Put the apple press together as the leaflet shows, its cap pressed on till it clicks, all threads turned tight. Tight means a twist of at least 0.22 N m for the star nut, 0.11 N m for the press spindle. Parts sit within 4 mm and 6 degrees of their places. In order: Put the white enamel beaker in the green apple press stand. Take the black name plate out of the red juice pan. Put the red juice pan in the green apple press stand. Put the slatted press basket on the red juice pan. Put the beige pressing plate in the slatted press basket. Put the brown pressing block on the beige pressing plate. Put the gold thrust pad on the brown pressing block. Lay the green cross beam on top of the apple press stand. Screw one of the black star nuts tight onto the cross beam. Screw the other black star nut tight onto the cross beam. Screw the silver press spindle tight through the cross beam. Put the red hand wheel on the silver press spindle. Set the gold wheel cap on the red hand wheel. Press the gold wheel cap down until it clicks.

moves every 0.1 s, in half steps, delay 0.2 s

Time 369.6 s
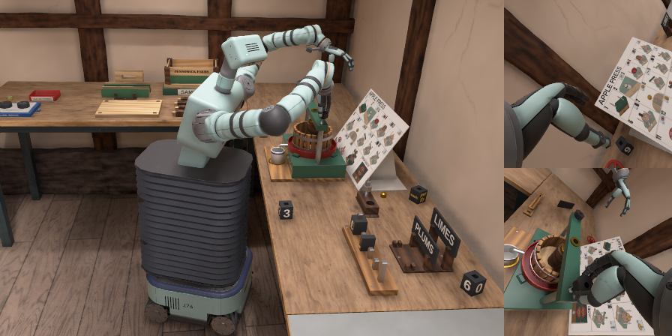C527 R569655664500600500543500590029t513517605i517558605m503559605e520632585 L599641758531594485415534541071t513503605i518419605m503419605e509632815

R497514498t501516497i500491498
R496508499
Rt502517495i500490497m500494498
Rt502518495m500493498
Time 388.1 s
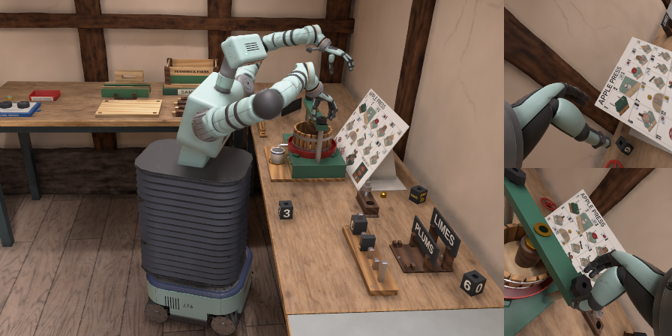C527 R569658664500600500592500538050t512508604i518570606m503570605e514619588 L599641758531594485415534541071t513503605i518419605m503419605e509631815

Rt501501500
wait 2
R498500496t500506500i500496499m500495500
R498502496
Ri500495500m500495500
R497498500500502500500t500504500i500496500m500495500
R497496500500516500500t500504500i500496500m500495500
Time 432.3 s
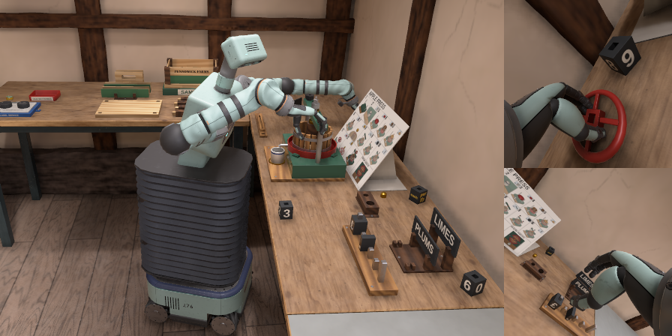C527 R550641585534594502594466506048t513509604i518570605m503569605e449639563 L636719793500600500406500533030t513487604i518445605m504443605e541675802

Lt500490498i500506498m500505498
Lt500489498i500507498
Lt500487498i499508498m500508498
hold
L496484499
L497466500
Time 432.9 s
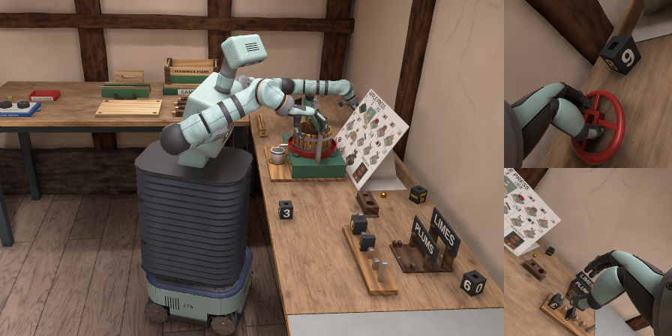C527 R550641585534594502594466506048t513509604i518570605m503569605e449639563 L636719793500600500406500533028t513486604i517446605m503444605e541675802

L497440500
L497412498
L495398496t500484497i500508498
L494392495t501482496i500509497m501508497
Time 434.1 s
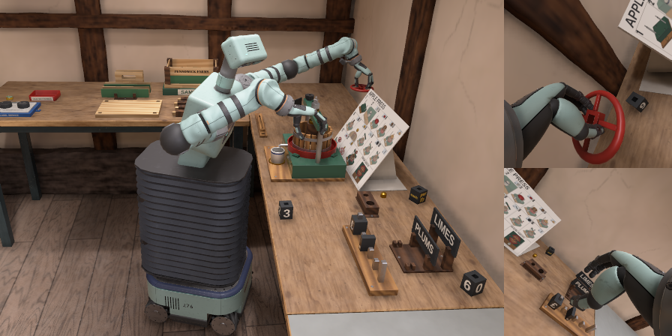C527 R550641585534594502594466506048t513509604i518570605m503569605e449639563 L631665786500600500407500538027t513485604i518447605m503445605e544653801

Re508504496 L454424441500514500500e498466493
L448436432499516502500
L445450427499518502500
L441464421500518500500
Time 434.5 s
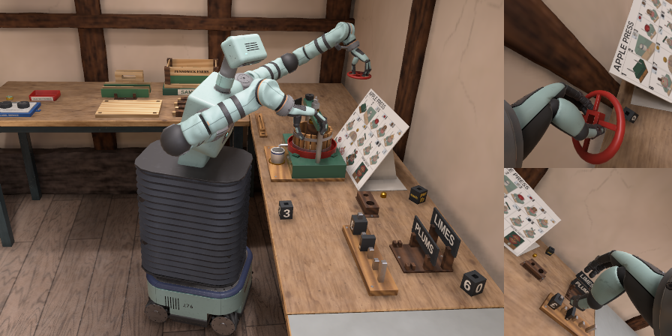C527 R550641585534594502594466506048t513509604i518570605m503569605e449640562 L621647772500600501412500548027t513485604i518447605m503445605e543644800

L439474417499518502500
L439480415499520502500
L437484413497520500500
L436486415497520500500
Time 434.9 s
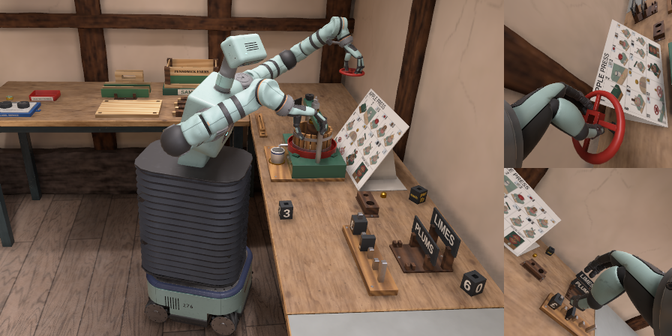C527 R550641585534594502594466506048t513509604i518570605m503569605e449640562 L608641755501600501420500560027t513485604i518447605m503445605e542641800

L438486416499520502500
L439486415499520502500
L437486413499522502500
L437486413499522502500
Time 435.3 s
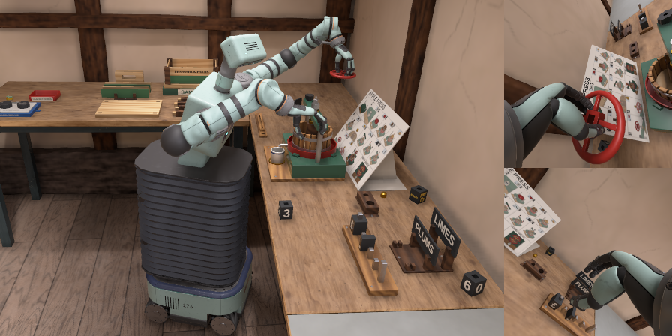C527 R550641585534594502594466506048t513509604i518570605m503569605e449640562 L597638738501600501428500569027t513485604i518447605m503445605e543640799

L437486413499520502500
L436488415499520502500
L438490416497520500500m501509496
L437494413497520500500
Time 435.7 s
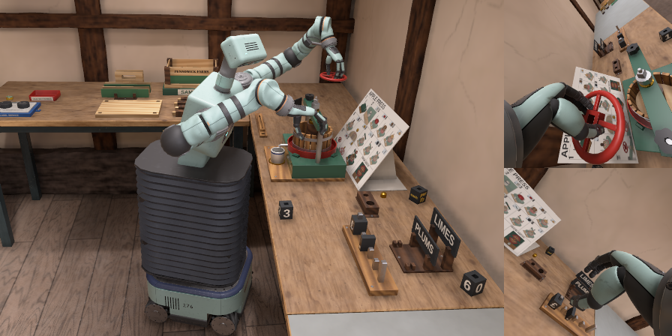C527 R550641585534594502594466506048t513509604i518570605m503569605e449640562 L582636717501600501441500581027t513485604i518447605m503445605e548636791

L438502416499520502500
L440512420499520502500
L454524438499516502500
L473534465e520528480
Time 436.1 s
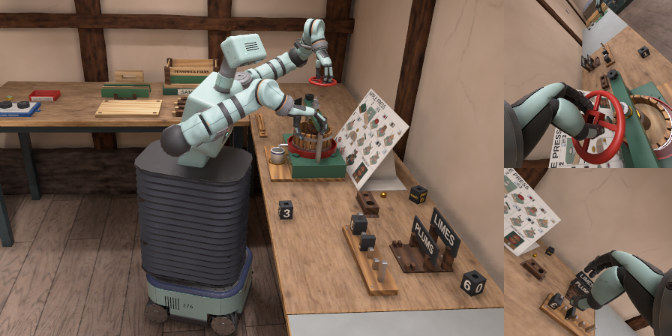C527 R550641584534594502594466506048t513509604i518570605m503569605e449640562 L569636699501600501454500589027t513485604i518447605m504445605e554633780

L487530488496504502500
hold
L498500503500500500500
hold
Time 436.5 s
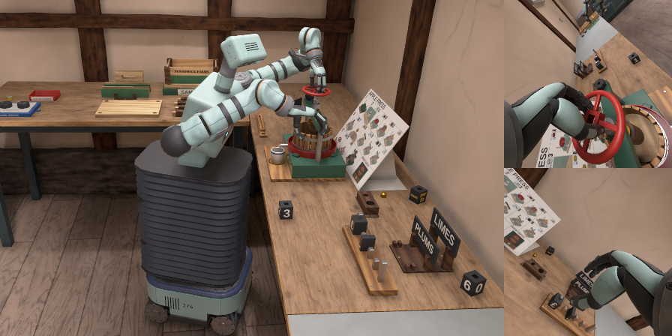C527 R550641584534594502594466506048t513509604i518570605m503569605e449640562 L565642694500600500457500590027t513486604i518447605m504445605e556637778

L497496500
L500498500500498497500
L500506500502496494500
L497512500502496494500
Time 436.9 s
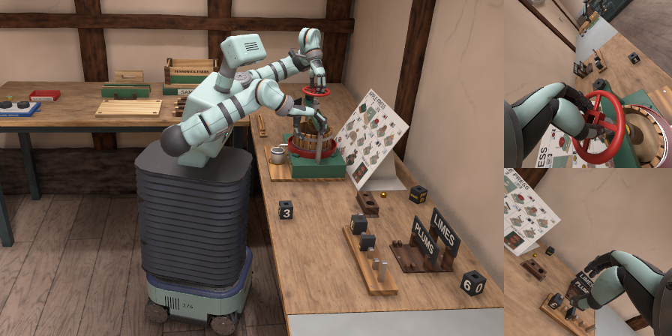C527 R549641584534594502594466506048t513509604i518570605m503569605e449640562 L565643694501600500457500590027t513486604i518447605m504445605e556637778

L496514502501498496500
L498516503
L498516503
L499512502
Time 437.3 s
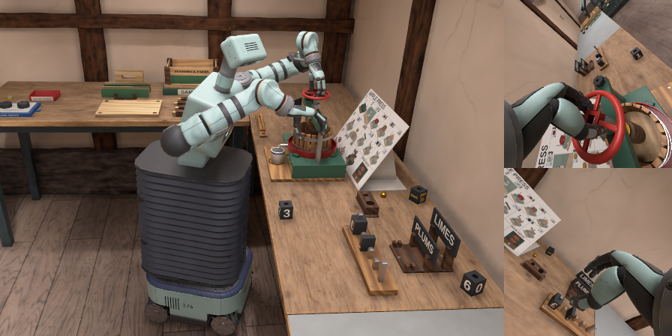C527 R549641584534594502594466506048t513509604i518570605m503569605e449640562 L565646693505600501455501589027t513486604i518447605m504445605e556638778

L499504502
hold
hold
hold
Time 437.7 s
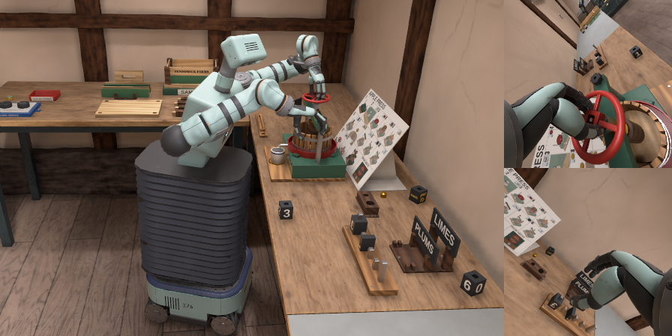C527 R550641584534594502594466506048t513509604i518570605m503569605e449640562 L565649693504600501455501589027t513486604i518448605m504445605e557640779

hold
L496504502
L496512502
L499512502
L499508502
L496502502
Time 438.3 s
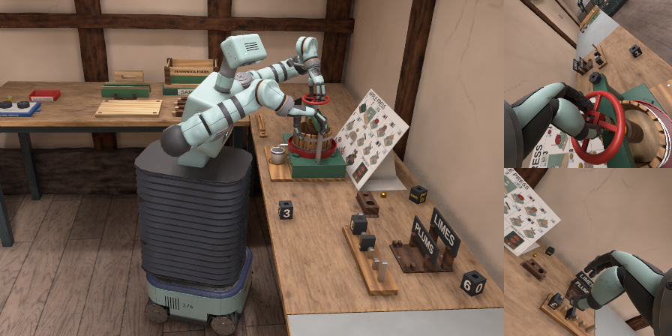C527 R550641584534594502594466506048t513509604i518570605m503569605e449640562 L566651693505600501455501589027t513486604i518448605m504445605e557641780

L496498502t503480496i499509497m500510496
hold
hold
Lt501490498i500505498m500505498
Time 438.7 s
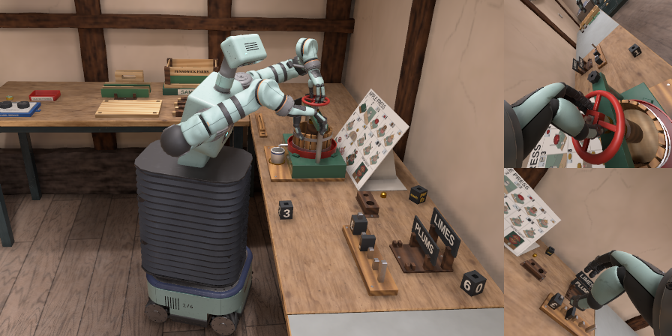C527 R550641584534594502594466506048t513509604i518570605m503569605e449640562 L565652693504600501455501589027t513486604i518447605m504445605e557641780

Lt499500500i501500500m501500500
L499496502t500501500i500499500m500499500
L499494502t500501500i500499500m500498500
Lt500501500i500498500m500498500
L496492502t500502500i500497500m500497500
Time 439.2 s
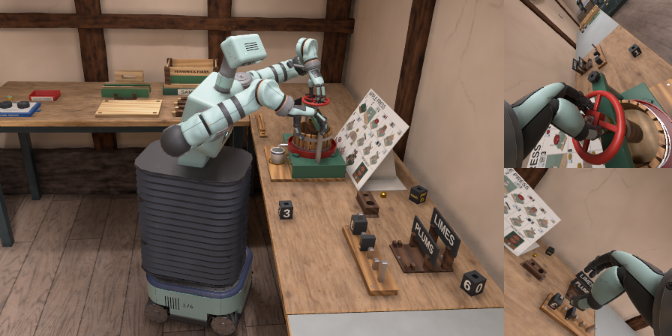C527 R549641584534594502594466506048t513509604i518570605m503569605e449640562 L566652693504600501455501589031t513488604i518446605m504443605e557641780

L496478502t500507500i500486500m500490500
L499466502t500513499i500482500m500485500
L499460502t500508500
L498462503t500502500
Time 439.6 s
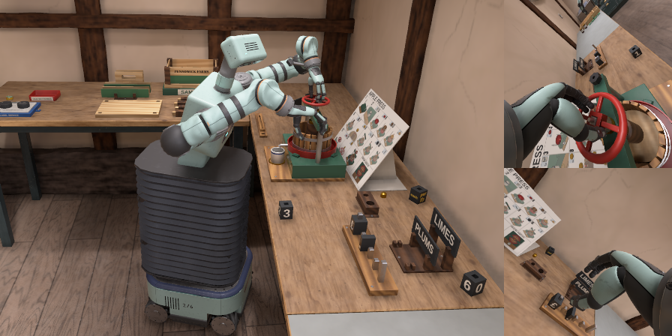C527 R550641584534594502594466506048t513509604i518570605m503569605e449640562 L565649693504600501455501589043t513492605i518437605m504437605e557640779

L498476503t500497500
hold
hold
hold
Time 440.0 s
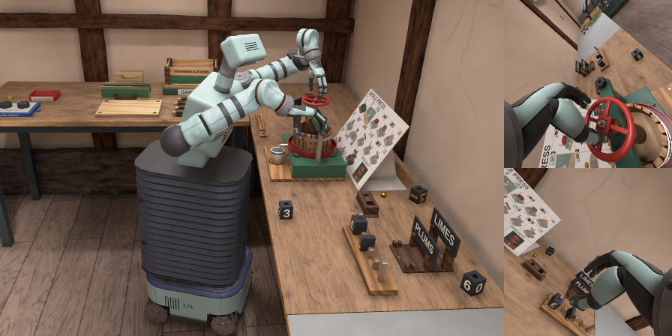C527 R550641584534594502594466506048t513509604i518570605m503569605e449640562 L565643693504600501455501589056t513495604i518427605m504427605e556636778

hold
hold
hold
L498498503
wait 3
Rt500498501i499502501m500496499
Rt500492501i498509501m500485491
Rt500485500i496515500m501470474
Rt500483498i495515498m502474467
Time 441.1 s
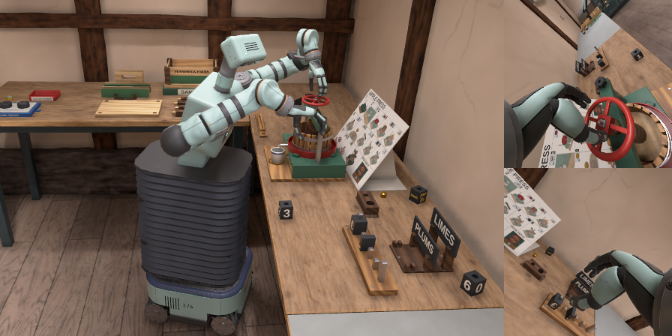C527 R549641584534594502594466506049t512508605i518572606m503567604e449640562 L565643694504600501455501589056t513495604i518427605m504427605e556636778

Rm502484468
hold
Ri500502499m500499492
Rm500500497
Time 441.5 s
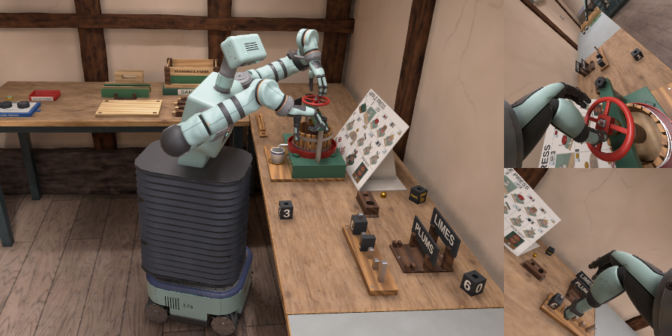C527 R549641584534594502594466506058t512492604i513587604m505538571e449640562 L565643694504600501455501589056t513495604i518427605m504427605e556636778

Rm500500499
hold
R502498504t501510501i500495500 L501488506
R508502509500498500500t500515501i499489500 L502470511498498499500
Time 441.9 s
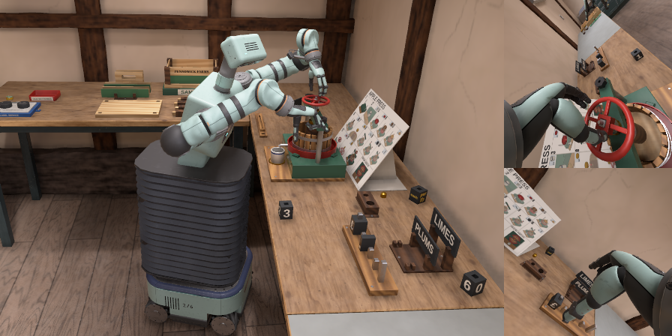C527 R549641584534594502594466506059t512490603i513586605m505537562e449640562 L565643694504600501455501589056t513495604i518427605m504427605e556636778

R526514519500496503500t500515501i500489500 L508464526496492499500
R548530533498496506500t500512500 L521468546494488498500
R565540543498494509500t500506500i500493499 L529478561492484497500
R573544549498492509500t500505500i500496500 L532488568491482496500e475516551
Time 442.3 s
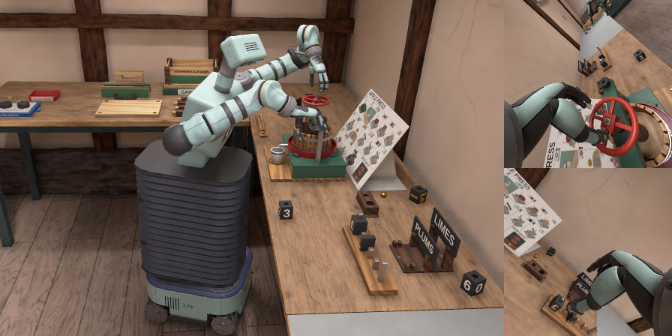C527 R552643586533594503594467508040t513503605i512575606m505537562e452638562 L566639696505600500453502588056t513495604i518427605m504427605e554634780

R575546550500492507500t500503500i500495500 L532494568491482496500e476524549
R573544549500492507500t500507500i500494500m500500499 L531496565492482494500
R573544546498492509500t500501500i500498500m499500500 L530498564492482494500
R573546546498492509500t500505500i500494500m500500499 L528502566494482495500
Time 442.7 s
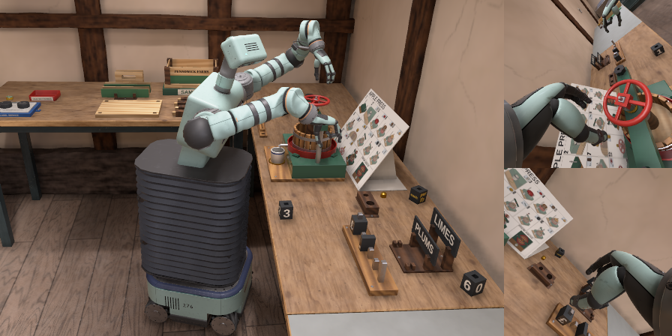C527 R570654597525597504596475514029t513510605i513568605m505537562e473631563 L575636711508599493441510580056t513495604i518427605m504427605e547638794

R573546549498492506500t500498500i500502500m500500501 L527504560494482495500
R574546548498494506500i500502500 L522504551494486495500
R575548546498494509500 L521502548495488494500
R573546546498492509500 L525502551495486494500
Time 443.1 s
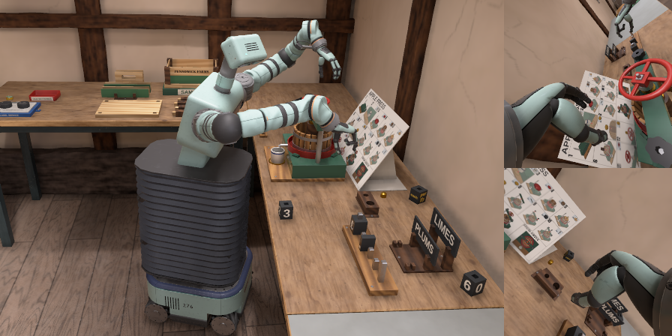C527 R587665608518598504596482520025t513513605i513565605m505537562e493630568 L581637725513598489431517570056t513495604i518427605m504427605e538640804

R573548546498492506500e589510548 L525504556494482495500
R573548546498492506500e585516553 L527504560494482495500
R571550545498492506500e585532556 L528504563495482494500e479504512
R569554544497494508500 L527504560495484494500e452492524
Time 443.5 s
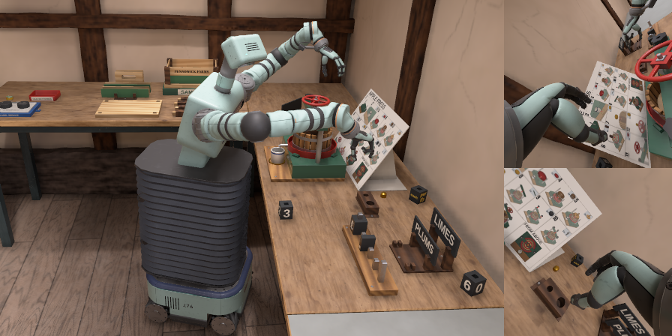C527 R601675617511599503596488525028t513511605i513567605m505537563e508631575 L587638735518597487425522562056t513495604i518427605m504427605e531641809

R566558542496494505500 L527504557494484491500e439472522
R563562539496494505500 L523504557494484491500e446476515
R557566535498494506500 L520504550495486494500e457476508
R550570530498496503500 L519502542496488495500e466474502
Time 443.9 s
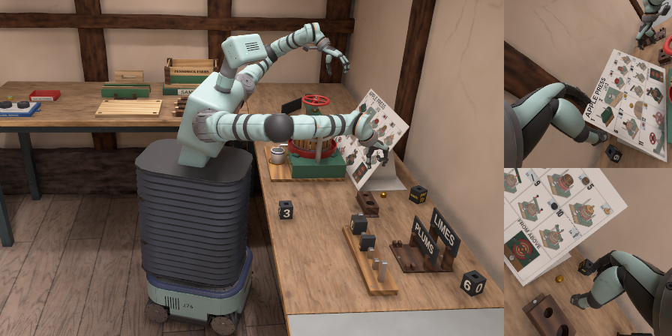C527 R617688627505600502595495530028t513511605i513567605m505537563e525639588 L594639748525596485419529551056t513495604i518427605m504427605e519638814

R534568521499498502500 L512500531498490496500e480482500
R517554510500498500500 L502500517500494497500
R505532504 L498498506
R498512499
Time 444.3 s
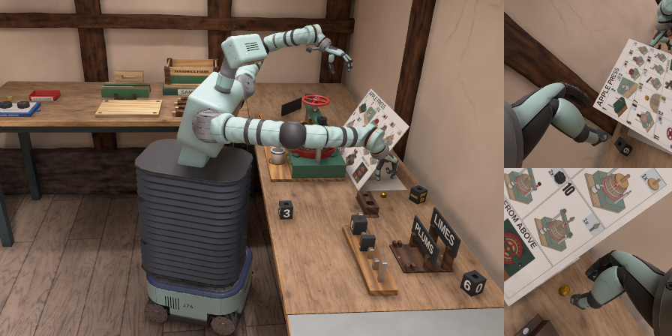C527 R628704634500600501594500534028t513511605i513567605m505537563e536651602 L599641758530594485416534542056t513495604i518427605m504427605e510632815

hold
hold
hold
hold
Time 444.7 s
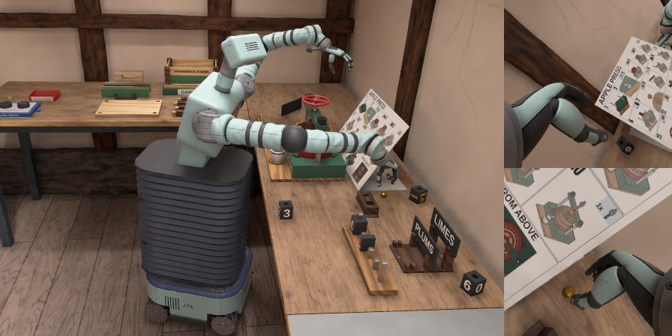C527 R629709634500600500594499534028t513511605i513567605m505537563e537654604 L599641759531594485416534542056t513495604i518427605m504427605e509631815

hold
R495494496 L494496495
hold
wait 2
R496510499499500502500
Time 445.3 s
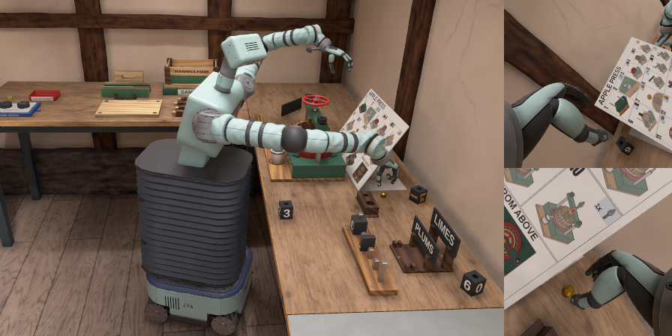C527 R629708634501600500594499534028t513511605i513567605m505537563e537654604 L599641758531594485416534542056t513495604i518427605m504427605e509631815

R494526498
R494536498
R497538498
R497532498
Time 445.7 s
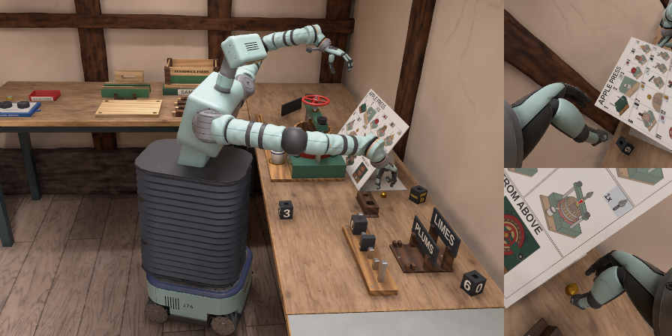C527 R629713634500600500594500534028t513511605i513567605m505537563e538656604 L599641759531594485416534542056t513495604i518427605m504427605e509631815

R496524499
R496512499
hold
R496496499
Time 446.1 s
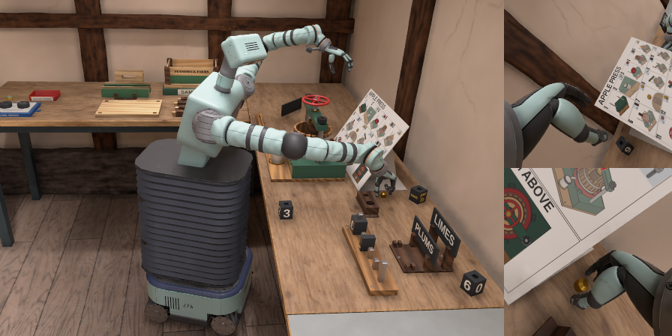C527 R629720634500600500594500534028t513511605i513567605m505537563e538661605 L599641758531594485416534542056t513495604i518427605m504427605e509631815

hold
Rt500503500i500497500
Rt500505500i500495500
Rt500505500i500495500
Rt500505500i500495500
Rt500504500i500495500
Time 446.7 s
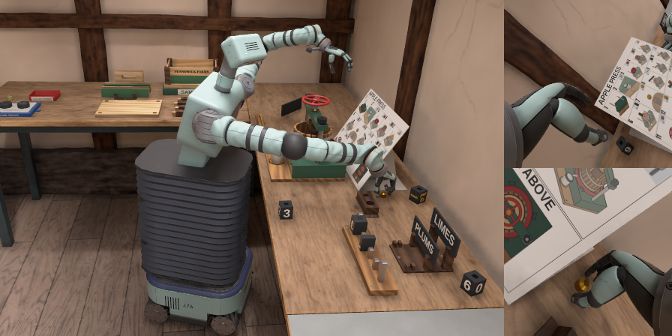C527 R629720634500600500594500534023t513514605i513564605m505537563e538661605 L599641758531594485416534542056t513495604i518427605m504427605e509631815

Rt500504500i500495500
Rt500504500i500494500
Rt500505500i500494500
Rt500505500i500494500
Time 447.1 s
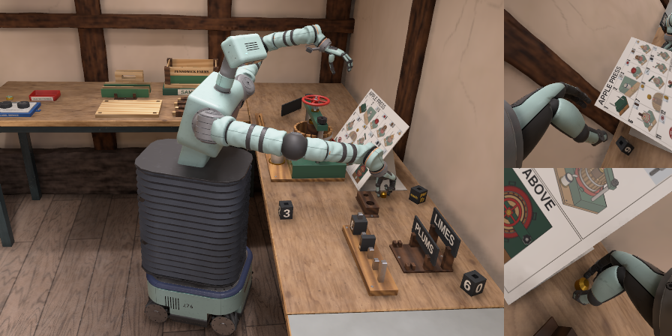C527 R629720634500600500594500534016t513519605i513558606m505537563e538661605 L599641758531594485416534542056t513495604i518427605m504427605e509631815

Rt499505500i500494500
Rt500502499i500497499
Rt500506498i501493498m500500498
Rt501510497i502490496m500500497
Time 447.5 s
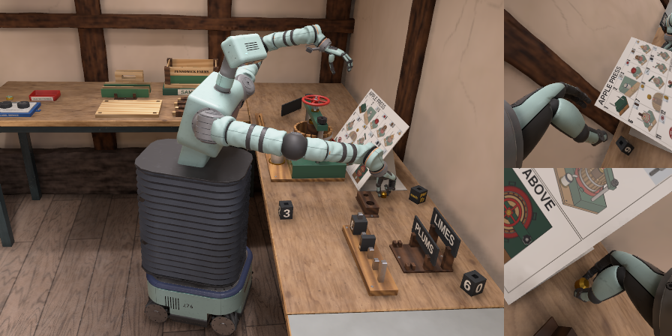C527 R629720634500600500594500534010t513522605i513553606m505537563e538661605 L599641758531594485416534542056t513495604i518427605m504427605e509631815

Rt501512497i502490496
Rt501512497i502489496m500500497
Ri501490497m500500497
hold
